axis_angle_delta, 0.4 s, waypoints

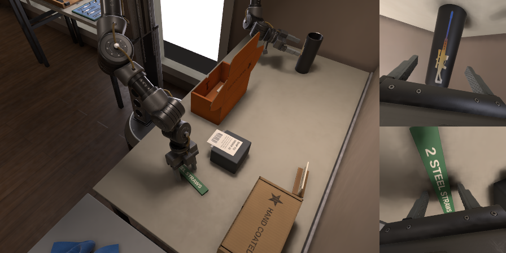R 553 -527 16, 23 -6 -97, 27 96 0, 64. L 647 322 131, 91 32 -27, -33 94 0, 106. Base. Camera 840 -955 884, -35 54 -76, 83 55 1

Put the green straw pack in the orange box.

right rotation: -0.73 -0.64 -0.25 0.1; gripper: 6.1
left position: 0.0 0.0 0.0; gripper: 10.7
